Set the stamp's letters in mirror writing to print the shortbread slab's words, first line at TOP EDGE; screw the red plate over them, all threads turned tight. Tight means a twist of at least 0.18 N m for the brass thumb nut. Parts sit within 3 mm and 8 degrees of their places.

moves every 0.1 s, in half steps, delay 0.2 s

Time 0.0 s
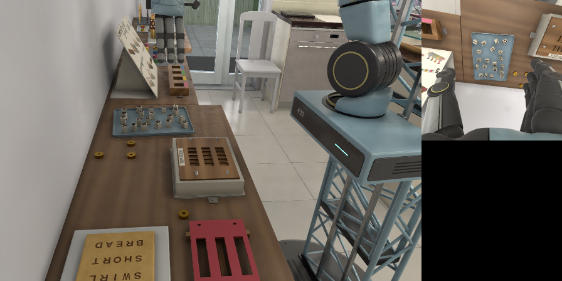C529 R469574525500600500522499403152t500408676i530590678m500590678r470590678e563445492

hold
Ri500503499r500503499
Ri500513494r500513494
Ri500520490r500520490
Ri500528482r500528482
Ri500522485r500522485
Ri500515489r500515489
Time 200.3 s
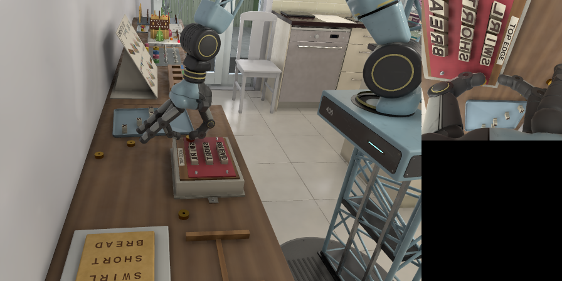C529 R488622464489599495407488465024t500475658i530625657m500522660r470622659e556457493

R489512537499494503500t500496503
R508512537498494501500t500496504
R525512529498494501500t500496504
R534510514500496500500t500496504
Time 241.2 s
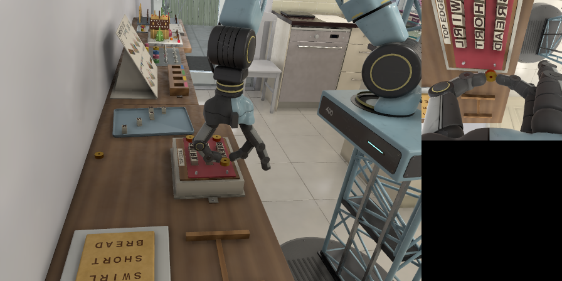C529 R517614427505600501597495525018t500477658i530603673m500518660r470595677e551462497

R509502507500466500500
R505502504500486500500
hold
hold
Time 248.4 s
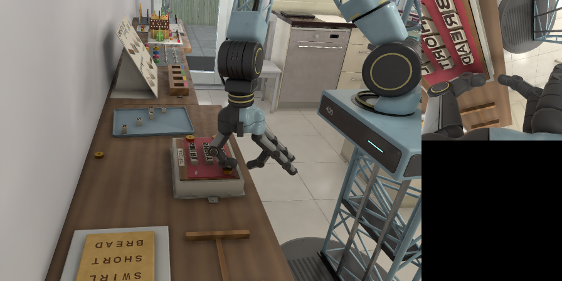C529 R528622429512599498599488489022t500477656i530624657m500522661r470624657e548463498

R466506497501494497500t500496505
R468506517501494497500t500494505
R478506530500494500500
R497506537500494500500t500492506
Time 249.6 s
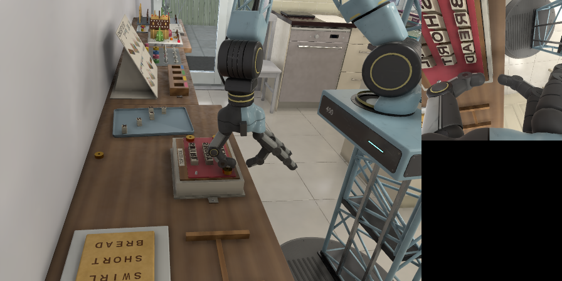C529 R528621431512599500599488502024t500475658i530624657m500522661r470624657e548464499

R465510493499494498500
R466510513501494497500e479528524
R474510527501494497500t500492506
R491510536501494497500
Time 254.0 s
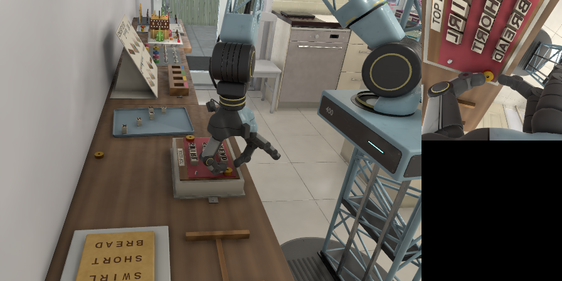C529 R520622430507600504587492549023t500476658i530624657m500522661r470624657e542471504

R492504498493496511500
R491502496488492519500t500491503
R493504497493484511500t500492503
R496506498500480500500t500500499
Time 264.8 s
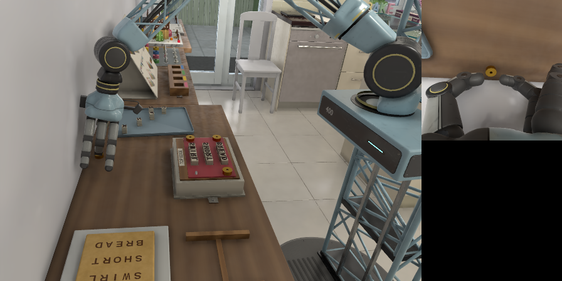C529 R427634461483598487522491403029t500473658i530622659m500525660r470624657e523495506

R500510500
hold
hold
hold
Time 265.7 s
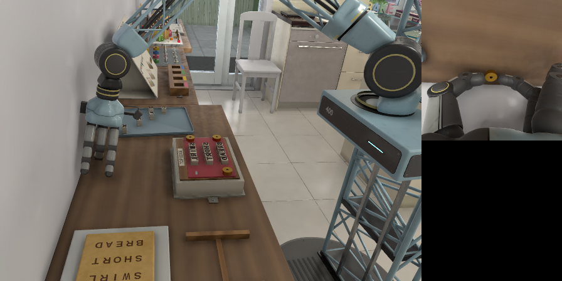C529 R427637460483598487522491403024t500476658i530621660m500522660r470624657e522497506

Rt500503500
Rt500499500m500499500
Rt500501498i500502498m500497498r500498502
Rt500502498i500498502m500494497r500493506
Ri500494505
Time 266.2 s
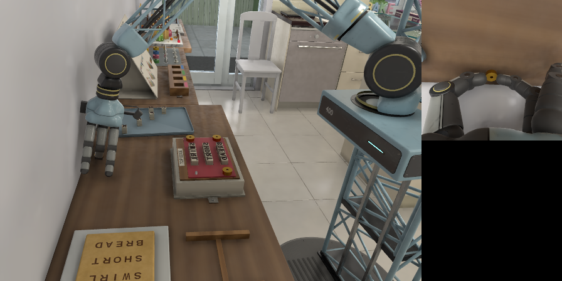C529 R427637460483598487522491403018t500478659i530621661m500519660r470624657e522497506

Rt500504498i500492506m500494497r500492506
R500498500i500492506r500492506
R500490500i500493505r500492506
R500480500i500494504r500492505
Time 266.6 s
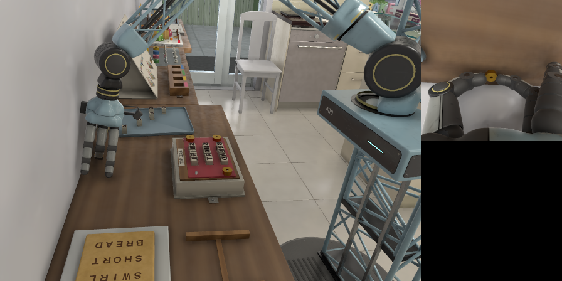C529 R427637460483598487522491403018t500477658i530614666m500519660r470617663e522497506

R504458500500502500500r500492505
R510432497500504500500i500497502r500492505e528460504
R528414485500510500500i500497502r500492505
R556412473500520500500r500492505
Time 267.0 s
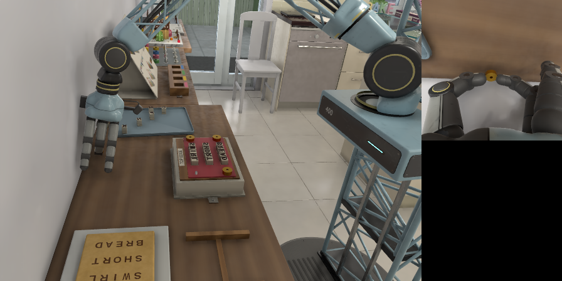C529 R428631460483598487521491403018t500477658i530607670m500519660r470607670e524494506

R585430458500530500500
R608458447499538498500
R619484442499542498500
R623496440499542498500
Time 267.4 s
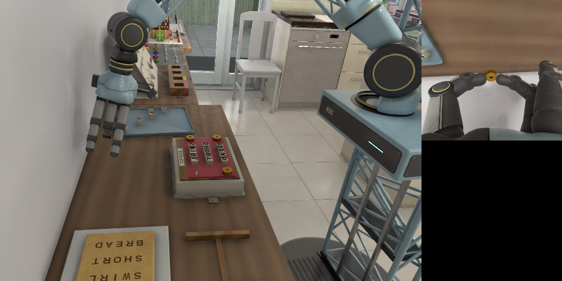C529 R441615454480597490505491401018t500477658i530605672m500519660r470599675e534477500

R618498443501540497500
R608500447501538497500
R598500450501536497500
R595500452499534498500
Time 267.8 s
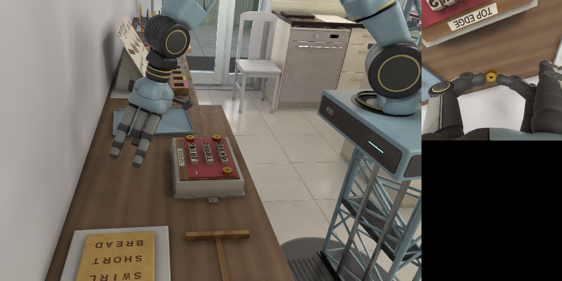C529 R468614441478598497472491404018t500477658i530605672m500519660r470598676e549457475

R594500455499534498500e544470441
R593502456499534498500e539476453
R589502458502532499500e539480448
R575504462502528499500e535484449
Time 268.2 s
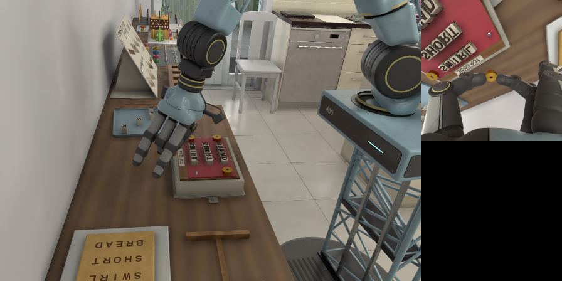C529 R485614432478598501452490413018t500477658i530605672m500519660r470598676e557451463

R550504475501518497500e521490464
R523504488499508498500e509496483
R508502498
hold
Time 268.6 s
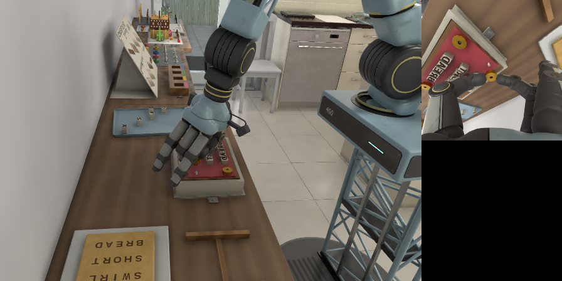C529 R498615426479598505438491422018t500477658i530605672m500519660r470598676e564448453

hold
hold
hold
hold
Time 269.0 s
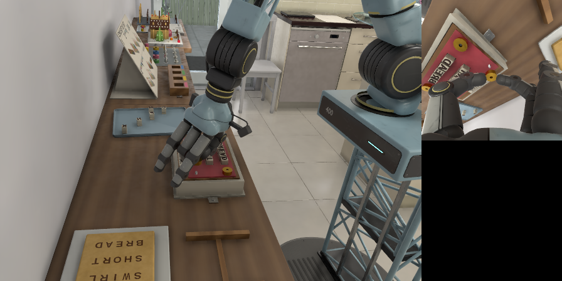C529 R499615426479598505438491422018t500477658i530605672m500519660r470598676e564448453

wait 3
R500508500502502499500
R501518502503502498500
R500526500
R498524501
R500518500
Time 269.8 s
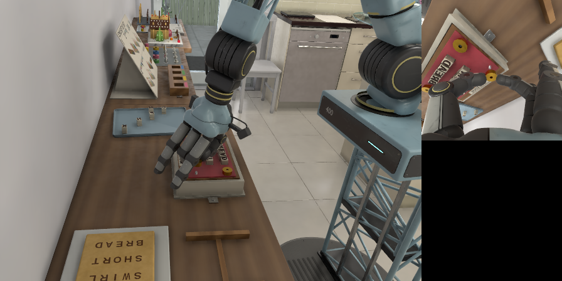C529 R499617426480598506437492423018t500477658i530605672m500519660r470598676e562449451

R500512500
R500508500
R500508500
R500506500
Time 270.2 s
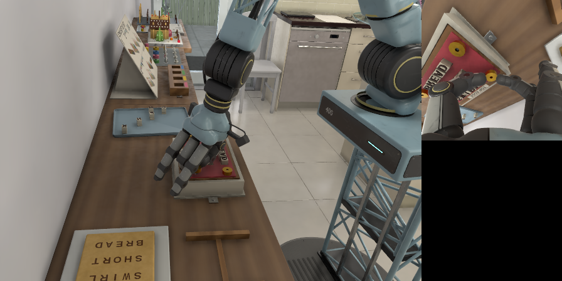C529 R499621426480598506437492423018t500477658i530605672m500519660r470598676e559451449

R500506500500502500500
R500504500500506500500
R500502500500510500500
R500502500500524496500
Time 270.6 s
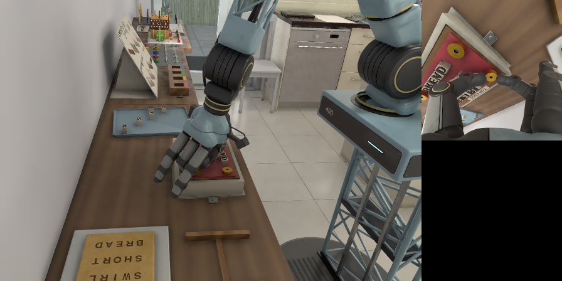C529 R499623426480598507437492423018t500477658i530605672m500519660r470598676e558451447

R497502499497538490500
R498502501493556488500
R497502502490568487500
R497502502490584487500
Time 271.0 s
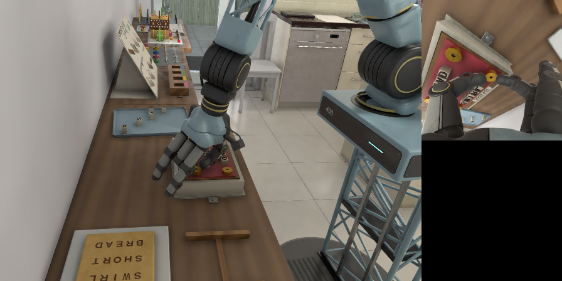C529 R499623426484598509425494434018t500477658i530605672m500519659r470598676e557452448

R497502502489594490500
R498502504486598492500e487506513
R498500504485596495500
R498500504488582496500
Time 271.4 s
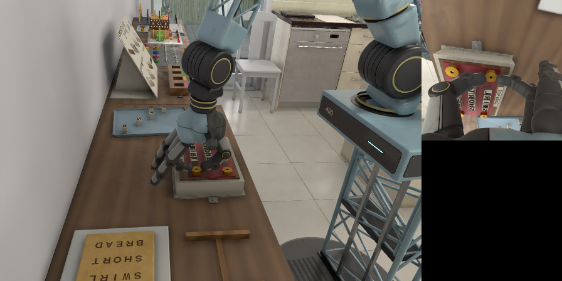C529 R499623426497600507401498486018t500477658i530605672m500518659r470598676e553454450

R498500501492562498500
R498500501496534500500
R497500499498512501500
hold
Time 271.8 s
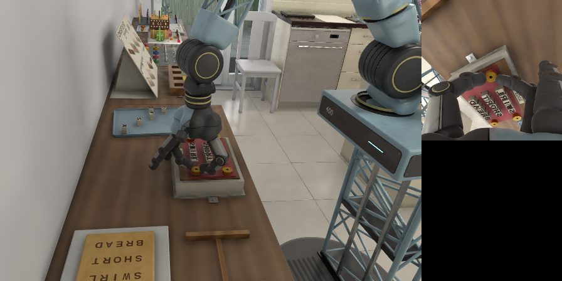C529 R498623427502600499410503543018t500477658i530605672m500518659r470598676e552454451

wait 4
R500500500500500500500
hold
hold
hold
Rt500503499m500497499
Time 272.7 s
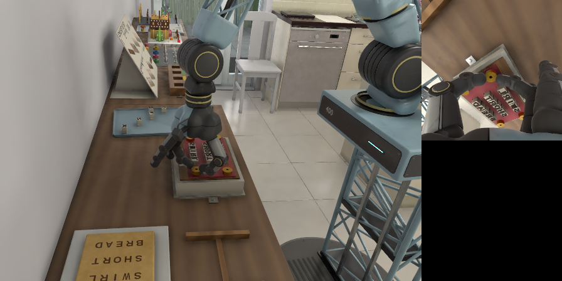C529 R498623427502600498413503549018t500477658i530605672m500518659r470598676e553454451

Rt500501500m500499500
Rt500499500m500501500
hold
Rt500498500m500502500
Rt500498500m500502500
Rt500499500i500506496m500502500r500509495
Ri500510493m500502501r500515491
R500500500500496500500i500514489r500519487
R499498498500490500500i500514489r500517488
R498496497500478500500m500501500r500512490
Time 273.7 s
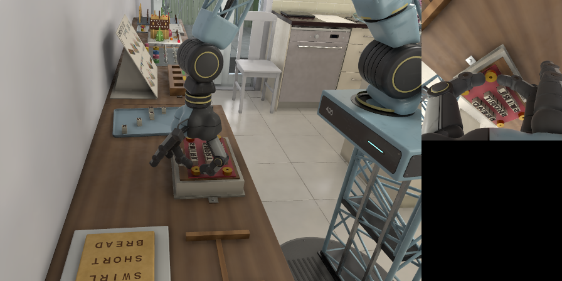C529 R498623427502600498413503548022t500475658i530609669m500520659r470605672e552454451

R499492498501460502500i500507494r500508493
R495492496502456508500
R480496491505470516500r500505496
R467502485505486520500
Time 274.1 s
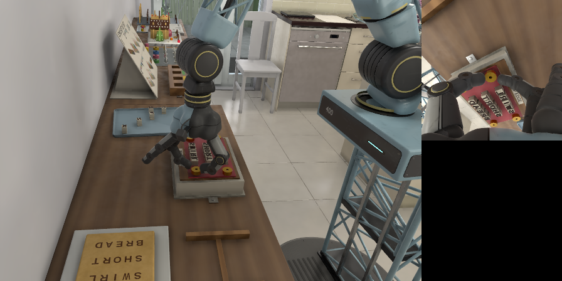C529 R498622426502600499406502534023t500475658i530623659m500522660r470620661e553454453

R462508488503492517500
R468508501503494512500r500504496
R474510518501496506500
R485510530500496504500
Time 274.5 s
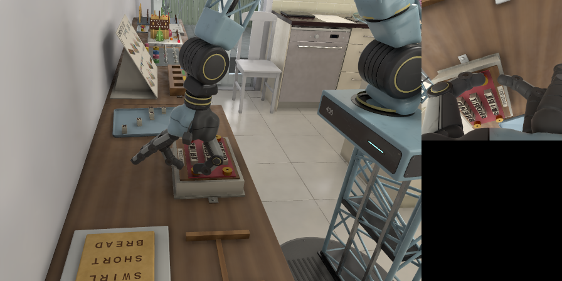C529 R493622424491600501402491518023t500475657i530624657m500522660r470622659e554454448

R503508536499494503500r500504496
R521508532501494502500t500499503r500503497
R534508517500494500500t500498503
R537508499500494500500t500497504
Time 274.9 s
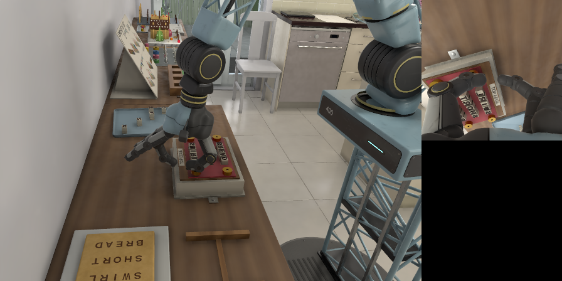C529 R489622428488599501402488514021t500478656i530624657m500522660r470621660e554454450

R530506480500494500500t500495505
R518506468501494502500t500493505r500503497
R499506463501494502500t500492505
R483508468500494500500t500492505
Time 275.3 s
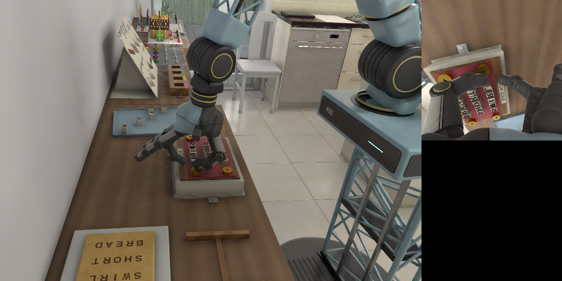C529 R495622429488599500401488510019t500480656i530624657m500522660r470621661e556452450

R470508481500494500500t500491505r500503497
R466508497500494500500t500492505
R472510515499494503500t500493505r500503497
R483512529499494503500r500503497
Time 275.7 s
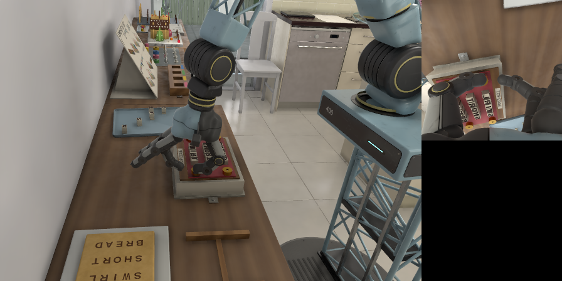C529 R493622423488599500401488505022t500476657i530624657m500522660r470619662e555453448

R499512538499494503500r500506494
R516512535500494500500t500495505
R531510521500494500500t500495505
R537510503501494502500
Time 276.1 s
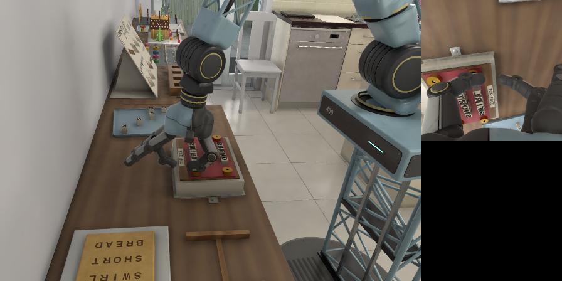C529 R489622427488599499401488500023t500475657i530624657m500522660r470617663e553454452

R533510485501494502500
R522510470501494502500t500493506
R504510465498494501500
R488510465498494501500
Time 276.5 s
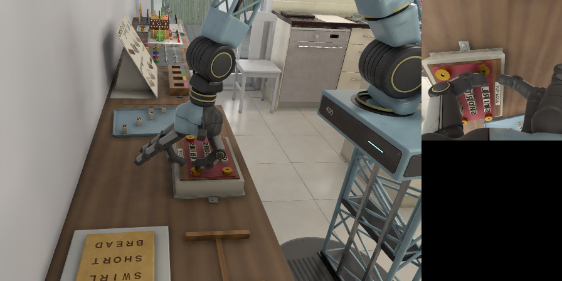C529 R495622428488599499401488496022t500477657i530624657m500522660r470619662e556452453

R475512478500494500500t500493505
R467512492501494502500t500493505e474516504
R468512512499496503500e477514516
R477512528499496503500
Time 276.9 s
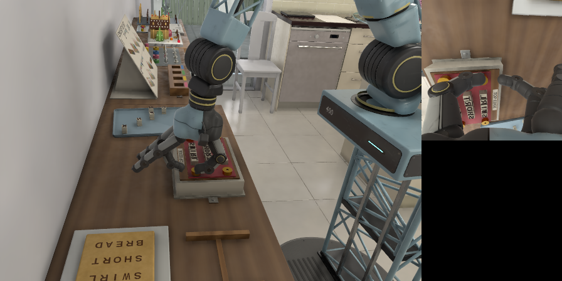C529 R493622422489599499401489490024t500475659i530624657m500522660r470619662e553454452

R495514538499494503500t500496504
R513514534499494503500
R529512525499494503500t500495504
R536512509500494500500
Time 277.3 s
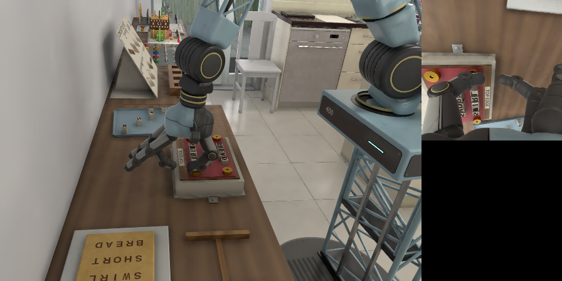C529 R489622426488599498402488487023t500475658i530624657m500522660r470619662e552454455

R534512491500494500500
R525512476500494500500
R512510465499494503500
R494510464499494503500t500493505
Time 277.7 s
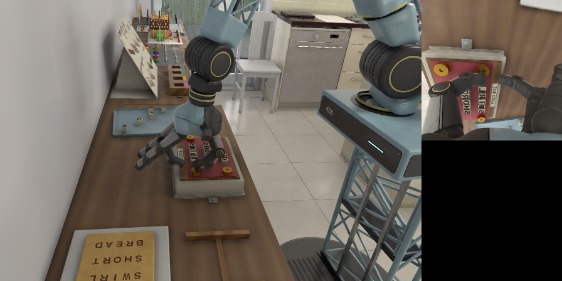C529 R495622428489599497402488482022t500477658i530624657m500522660r470619662e554453456

R477510474498494501500
R468512489500494500500t500493504
R467512508500494500500
R474512523499494503500t500496504
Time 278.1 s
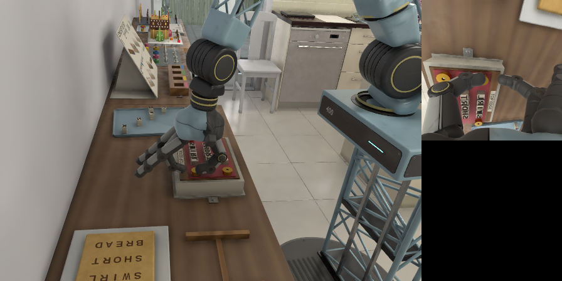C529 R494622422488599497403488477024t500475658i530624657m500522660r470619662e553453454

R489512537499494503500
R507512538499494503500t500497504
R524512528498494501500
R533512513498494501500
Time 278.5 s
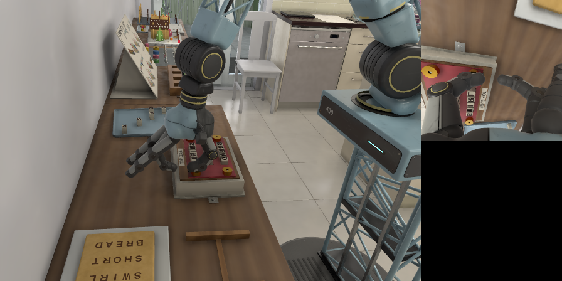C529 R489622424489599497404488473024t500475658i530624657m500522660r470619662e551455457

R536512494499494503500
R532510479501494502500
R517510466500494500500t500493504
R497512464500494500500t500493504
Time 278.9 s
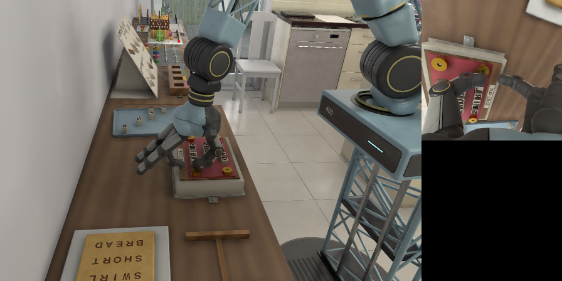C529 R495622427488599495406488469021t500477658i530624657m500522660r470619662e553453459

R481512472498494501500t500493504
R471510483498494501500
R466512502498494501500
R470512520499494503500
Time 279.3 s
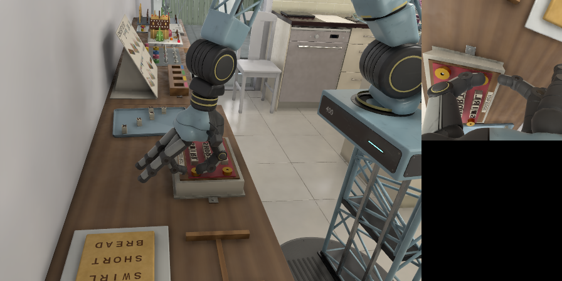C529 R495622421489599495407488464024t500475658i530624657m500522660r470619662e553454456

R486512534499494503500t500497503
R504512537498494501500
R520512530498494501500t500496504
R532510518500494500500t500496504
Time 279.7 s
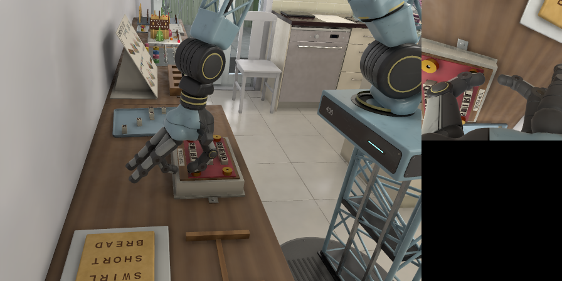C529 R490622423489599495409488460024t500475658i530624657m500522660r470619662e550455460

R537510499502494496500e504498502
R533508489503496493500
R520508490t500493504
R511508496
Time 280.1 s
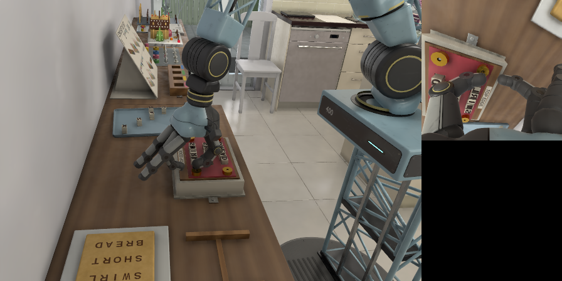C529 R495622426491600495411490455021t500477657i530624657m500522660r470619662e552454463

hold
hold
R508504502505492490500t500491504m500502500
R512502504511480479500
